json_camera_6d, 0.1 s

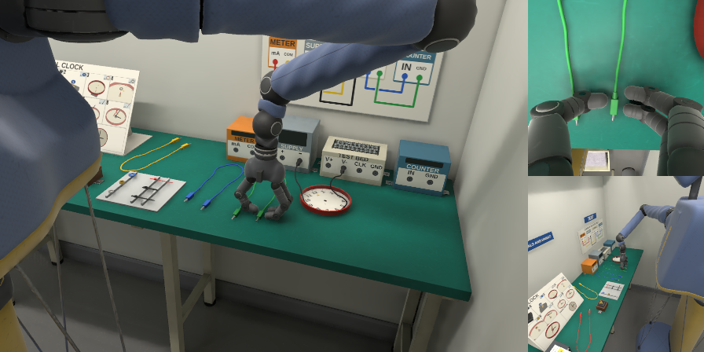R -5 107 1188, -5 90 44, 95 18 -26, 23, tips 0 -24 159, 15 22 160, -15 22 160. Base. Camera 660, 4 -88 -47
{"arm": {"position": [-0.005, 0.107, 1.188], "rotation": [0.318, -0.398, 0.861, 0.947, 0.183, -0.265], "gripper": 0.023, "thumb": [0.000, -0.024, 0.159], "index": [0.015, 0.022, 0.160], "middle": [-0.015, 0.022, 0.160]}, "base": [0.000, 0.000, 0.000]}

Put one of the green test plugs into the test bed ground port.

{"arm": {"position": [-0.005, 0.107, 1.188], "rotation": [0.318, -0.398, 0.861, 0.947, 0.184, -0.265], "gripper": 0.015, "thumb": [0.000, -0.020, 0.158], "index": [0.015, 0.018, 0.160], "middle": [-0.015, 0.017, 0.160]}, "base": [0.000, 0.000, 0.000]}
